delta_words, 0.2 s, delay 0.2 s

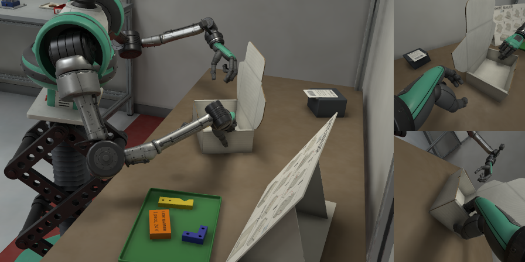R 117 706 1370, 32 91 26, -12 -24 96, 6, tips 15 35 124, 21 55 123, 5 57 124, -10 42 60, -22 40 57. L 114 621 1720, -22 84 -50, -89 3 45, 35, tips 15 -22 124, 24 -71 126, 6 -72 125, -10 -40 67, -21 -39 60. Base. Camera 748, 2 44 90, 100 -4 0

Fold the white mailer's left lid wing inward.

R left 1 down 20 away 3 tipnear 1 tipleft 2 close 6t502510497i500497498m500499500r500499502l500500500 L right 37 down 12 away 2 tipnear 18 ccw 26 tipleft 7 close 1t500500500i500500499m500501500r500500500l501500499 B500500500
